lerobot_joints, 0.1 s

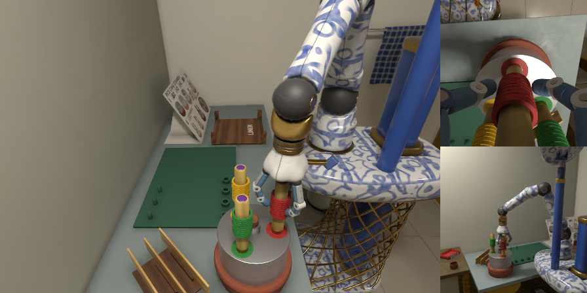R joints -64 19 -8 107 2 54 -2, 293 357 266, 1 -1 -100, 55 83 0, 47, tips 0 -30 145, 26 17 146, -28 17 146. Torso joints 570. Camera 396 782 692, 6 -84 -54, -100 -4 -5
{"j1.pos": -63.9, "j2.pos": 19.0, "j3.pos": -8.0, "j4.pos": 106.9, "j5.pos": 2.5, "j6.pos": 54.4, "j7.pos": -1.6, "grip.pos": 33, "thumb_x.pos": 0.0, "thumb_y.pos": -30.3, "thumb_z.pos": 145.2, "index_x.pos": 26.5, "index_y.pos": 16.9, "index_z.pos": 146.0, "middle_x.pos": -28.0, "middle_y.pos": 16.9, "middle_z.pos": 146.0, "t1.pos": 569.8}

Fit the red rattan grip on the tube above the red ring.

{"j1.pos": -63.9, "j2.pos": 18.1, "j3.pos": -8.0, "j4.pos": 106.0, "j5.pos": 2.3, "j6.pos": 56.2, "j7.pos": -1.5, "grip.pos": 40, "thumb_x.pos": 0.0, "thumb_y.pos": -36.6, "thumb_z.pos": 146.2, "index_x.pos": 31.9, "index_y.pos": 18.7, "index_z.pos": 146.0, "middle_x.pos": -31.8, "middle_y.pos": 18.0, "middle_z.pos": 146.0, "t1.pos": 569.8}
